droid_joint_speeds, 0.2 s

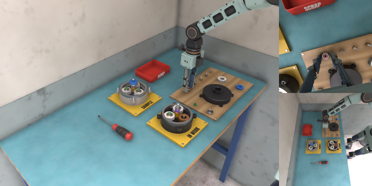R joints 28 53 23 83 -25 49 3, 593 -135 896, 0 0 -100, 0 -100 0, 37. Torso joints 417. Base. Camera 83 720 1583, 56 -57 -60, -72 -70 -1

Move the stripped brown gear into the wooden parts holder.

[0.01, -0.08, 0.02, 0.03, 0.03, 0.05, -0.01, 0.73, 0.000, 0.000, 0.000, 0.00]
